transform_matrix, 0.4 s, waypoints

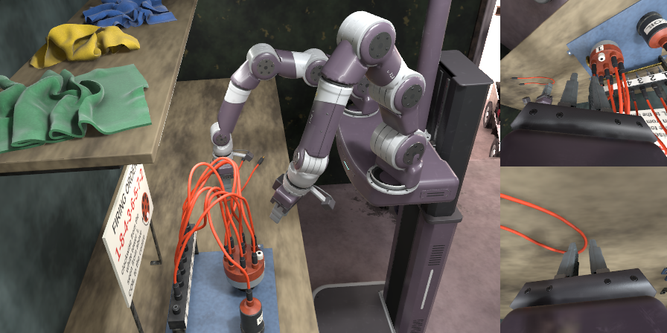R 516 -136 878, 0 0 -100, -13 99 0, 24. L 358 232 1073, 30 -25 -92, 65 76 1, 24. Base. Camera 416 1068 1831, 1 -81 -58, -100 3 -6
right matrix: -0.991 -0.132 -0.001 0.516 -0.132 0.991 0.001 -0.136 0.001 0.002 -1.000 0.878; gripper: 0.024
left matrix: -0.693 0.653 0.305 0.358 0.602 0.757 -0.252 0.232 -0.396 0.008 -0.918 1.073; gripper: 0.024
base: 0.000 0.000 0.000

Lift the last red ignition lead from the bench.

right matrix: -0.987 -0.163 0.004 0.521 -0.163 0.987 0.004 -0.132 -0.004 0.004 -1.000 0.831
left matrix: -0.694 0.653 0.304 0.359 0.603 0.757 -0.252 0.232 -0.395 0.009 -0.919 1.073
